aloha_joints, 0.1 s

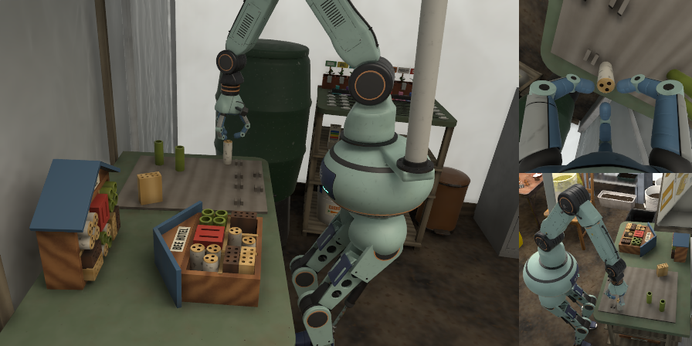R joints 24 26 120 6 27 -29, 367 -174 103, 0 0 -100, 100 -2 0, 36, tips 0 -26 133, 23 13 133, -22 13 132. Torso joints 286. Base. Camera 407 1110 581, -11 -90 -43, -99 9 7
[0.422, 0.462, 2.097, 0.111, 0.466, -0.500, 0.25, 0.000, -0.026, 0.133, 0.023, 0.013, 0.133, -0.022, 0.013, 0.132, 0.286, 0.000, 0.000, 0.000]

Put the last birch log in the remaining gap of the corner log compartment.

[0.422, 0.461, 2.098, 0.114, 0.467, -0.513, 0.25, 0.000, -0.026, 0.133, 0.023, 0.013, 0.133, -0.023, 0.013, 0.132, 0.286, 0.000, 0.000, 0.000]
